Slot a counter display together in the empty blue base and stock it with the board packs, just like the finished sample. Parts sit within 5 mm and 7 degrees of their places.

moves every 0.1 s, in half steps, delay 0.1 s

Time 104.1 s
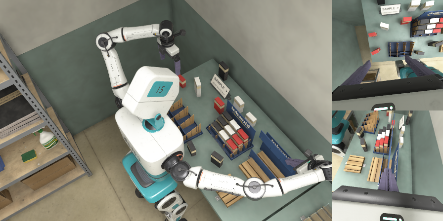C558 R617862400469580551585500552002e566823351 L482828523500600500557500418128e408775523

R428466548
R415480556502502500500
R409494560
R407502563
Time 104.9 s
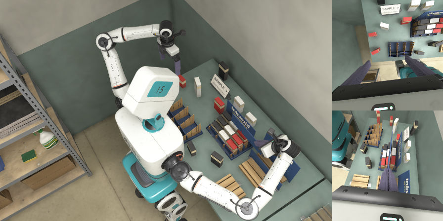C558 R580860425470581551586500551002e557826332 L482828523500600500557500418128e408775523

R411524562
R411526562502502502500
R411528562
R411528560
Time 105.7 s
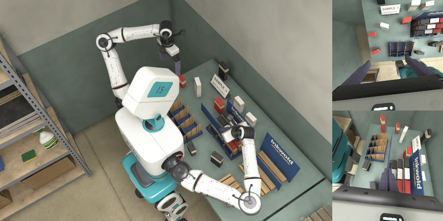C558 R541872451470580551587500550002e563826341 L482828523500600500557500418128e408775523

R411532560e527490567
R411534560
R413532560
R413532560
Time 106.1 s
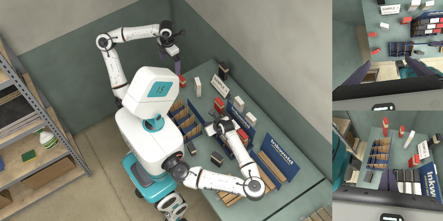C558 R522879463471580552587500549002e568823358 L482828523500600500557500418128e408775523

R413532560502502502500
R417530558e507494610
R434524545e498494592
R457518530
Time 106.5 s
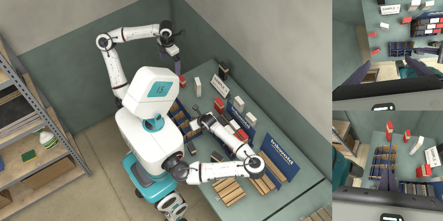C558 R505885474471580552588500548002e570822380 L482828523500600500557500418128e408775523

R481510515
hold
R500500500500500500500
hold
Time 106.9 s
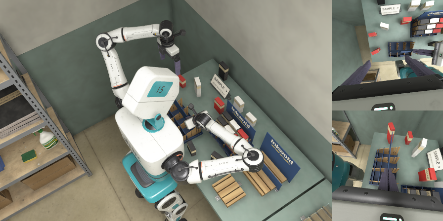C558 R503887476471580553588500548002e570822384 L482828523500600500557500418128e408775523

hold
hold
hold
R500518500
R498534500
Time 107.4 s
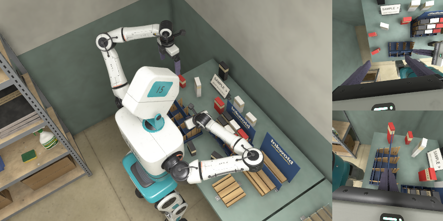C558 R503888476471580553588500548002e570823384 L482828523500600500557500418128e408775523

R498546500
R498548500
R498542500
R500532500
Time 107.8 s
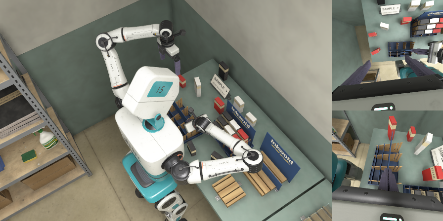C558 R502898476471580553588500548002e570830385 L482828523500600500557500418128e408775523

R500528498
R500526500e498512506
R500528500
R502530500
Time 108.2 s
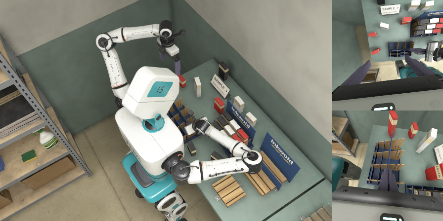C558 R502904476471580553588500548002e570834386 L482828523500600500557500418128e408775523

R502526500
R500522500
R500520500
R500522500
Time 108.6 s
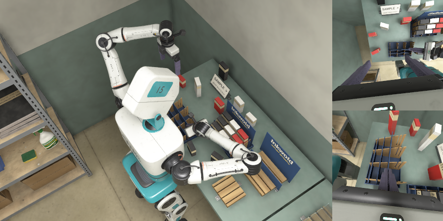C558 R502909476471580553588500548002e570838386 L482828523500600500557500418128e408775523

R500520500
R500516500
R500508500
hold
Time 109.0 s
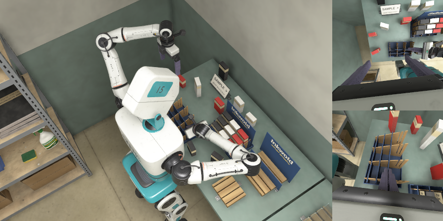C558 R502913476471580553588500548002e570840386 L482828523500600500557500418128e408775523

hold
R500502500498500500512
hold
hold
hold
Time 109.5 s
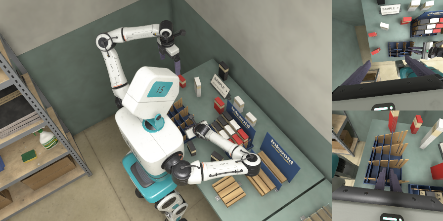C558 R502913476471580552588500548014e570840386 L482828523500600500557500418128e408775523

hold
hold
hold
R500482500
R500464500e502470500
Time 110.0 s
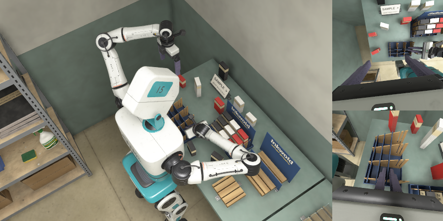C558 R502913476471580552588501548014e570839386 L482828523500600500557500418128e408775523

R500448500e502456500
R504440498
R519444485498500498500
R541454472494500496500
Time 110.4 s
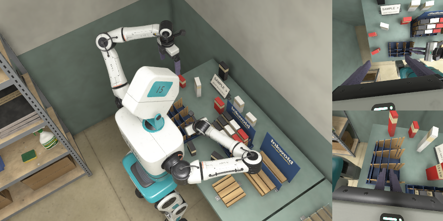C558 R503901476471580552588500548014e571830384 L482828523500600500557500418128e408775523

R564466455490498494500
R581476444486498493504
R589486440484498493500
R591494438484498491500e490484426
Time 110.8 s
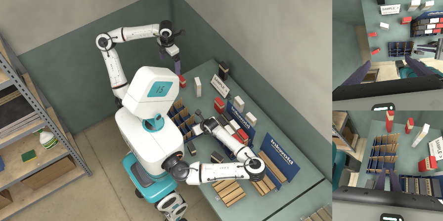C558 R518894466475585545587500549014e570823368 L482828523500600500557500418128e408775523

R593498435484500491500e487488435
R593502435484500491500e487498439
R595506435484498491500e486498451
R595508435484498491500
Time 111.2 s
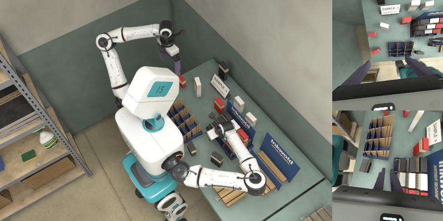C558 R538893452480591535587500549018e567822354 L482828523500600500557500418128e408775523

R595508435484500491500
R595508435484500491500
R595510435483500489500
R595510435483498489500
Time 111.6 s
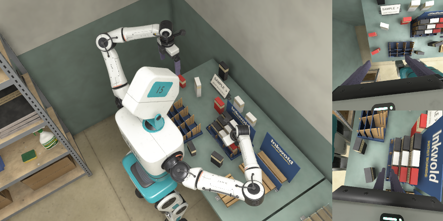C558 R558895438485596525587500550018e564823346 L482828523500600500557500418128e408775523

R595510435484498491500e493496486
R593510437484500491500
R593508437483500489500
R595508435483500489500
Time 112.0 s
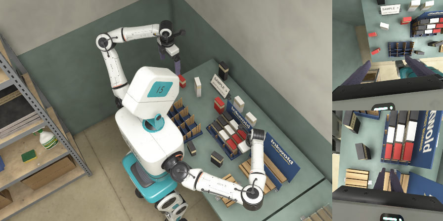C558 R579897425492599514586500551018e563823343 L482828523500600500557500418128e408775523

R593506435484500491500
R587506440484498491500
R568504455488498491500
R545502470492500494500e502490508
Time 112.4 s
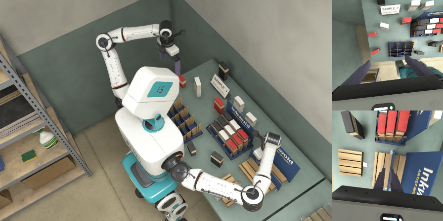C558 R598898411498600503586500552018e564824344 L482828523500600500557500418128e408775523

R523500485496500496500e500494502
Re500500500
hold
hold
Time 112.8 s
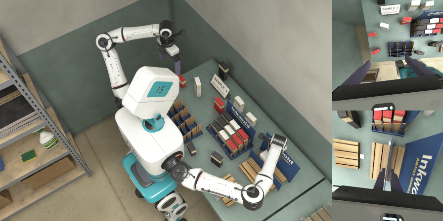C558 R602898408500600500585500552018e564823344 L482828523500600500557500418128e408775523

R502518502
R504540502
R502558500
R500562500
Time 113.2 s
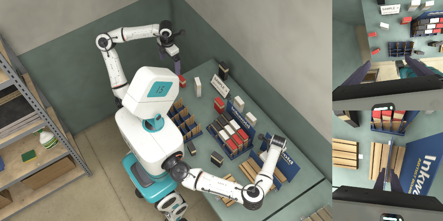C558 R603904409500600500585500552018e564826345 L482828523500600500557500418128e408775523

R500550500
R500532500
R500516500
hold
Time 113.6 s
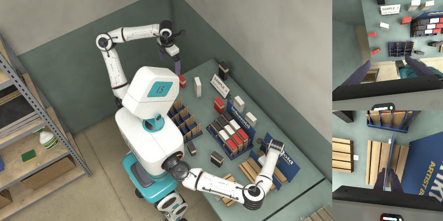C558 R603913409500600500585500552018e565828346 L482828523500600500557500418128e408775523

hold
R500500500500502500482
hold
hold
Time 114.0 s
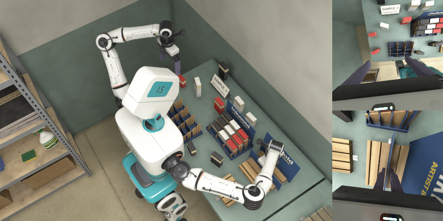C558 R603913409500600500586500551018e565828346 L482828523500600500557500418128e408775523

hold
hold
hold
hold
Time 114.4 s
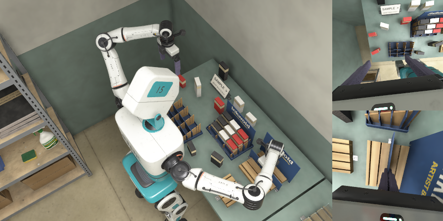C558 R603913409500600500586500551002e565828346 L482828523500600500557500418128e408775523

hold
R500484500
R500462500
R500436502e496474496
R498416504
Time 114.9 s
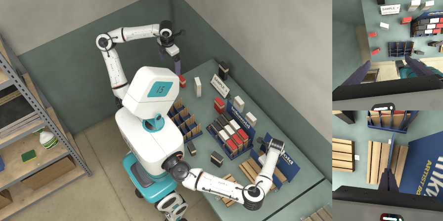C558 R603906409500600501586499551002e564825345 L482828523500600500557500418128e408775523

R490402510
R481400519498504500500
R468406534498508500500
R454416548500510502500
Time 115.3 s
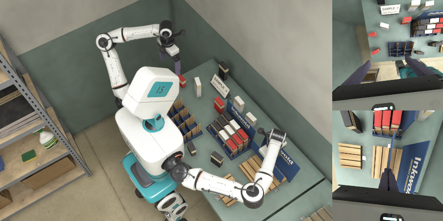C558 R599885413501600500587499549002e564819346 L482828523500600500557500418128e408775523

R445432559500512502500e504462532
R437450567500514500500e506462542
R431466573500516500500e508470550
R426480576500516502500e509476556
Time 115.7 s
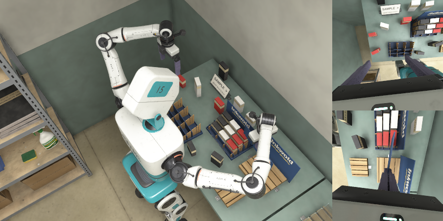C558 R585873427501600500592499539002e565811355 L482828523500600500557500418128e408775523

R426492578500516502500e507476560
R426500580502516500500
R426506580502516500500
R426512578500518500500
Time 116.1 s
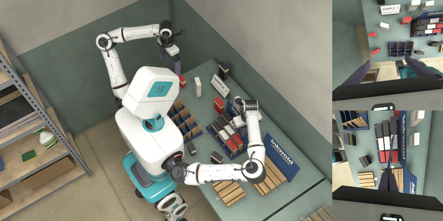C558 R569872444501600500596499528002e566807369 L482828523500600500557500418128e408775523

R426514578502518502500
R426514578502516502500e492486578
R428514578502516500500e486484583
R432512575502516500500e482488581
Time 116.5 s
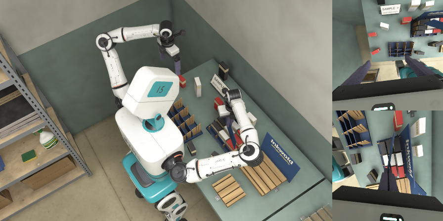C558 R552876461501600499599499515002e564803387 L482828523500600500557500418128e408775523

R447510557502512500500
R466508536500508500500
R485504517
hold
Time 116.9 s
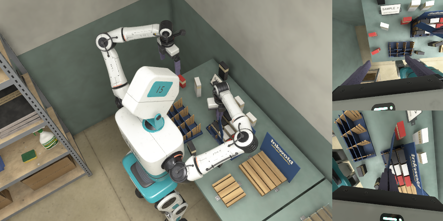C558 R544877470501600499600499508002e561803398 L482828523500600500557500418128e408775523

R500500500502500502500
hold
B500500499
B500500490
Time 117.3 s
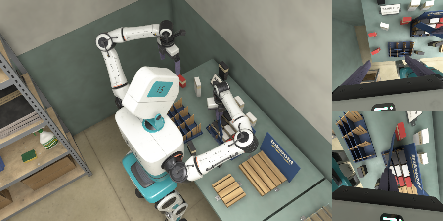C558 R544877470500600500600500508002e562803397 L482828523500600500557500418128e408775523

B500500477
R502500498 B500500471
B500500478
B496500491
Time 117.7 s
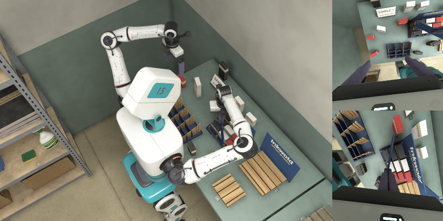C558 R547877463500600500600500501002e560803389 L490828520500600500551500414128e416775526

B485500499
B471500502
R496496498500500498500 B463500501
B466500500
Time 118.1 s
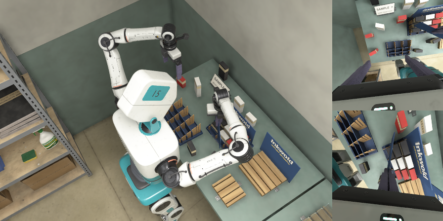C558 R538877458500600500600500501002e551803384 L480828515500600500551500414128e407775521

B481500500
B495500505
B502500517
B502500532
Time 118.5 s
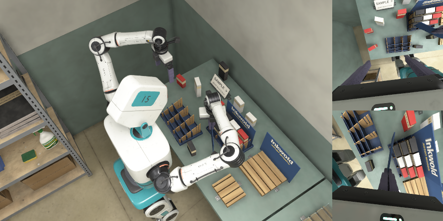C558 R533878457500600500600500503002e547803384 L474828513500600500553500415128e400775517

R494498500 L494498500 B501500546
R494498502 B500500558
B500500566
B500500570
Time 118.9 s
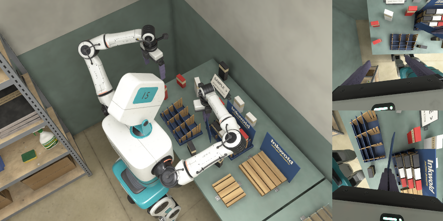C558 R524877473500600500598500520002e550803403 L456828519500600500566500425128e383775510

L498500500 B500500571
B499500569
B499500563
B500500554
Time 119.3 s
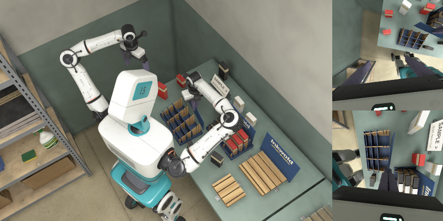C558 R509877490500600500592500539002e549803427 L433828520500600500580500440128e363775497

B500500542
B500500528
R502500498 L502500498 B500500513
L504500498
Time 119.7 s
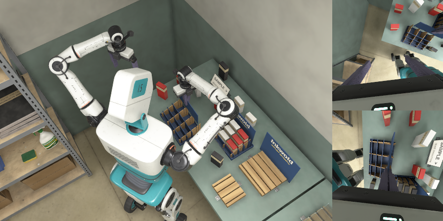C558 R501877496501600500588500548002e547803437 L423828519500600500585500448128e355775490

hold
R502500500
hold
hold
hold
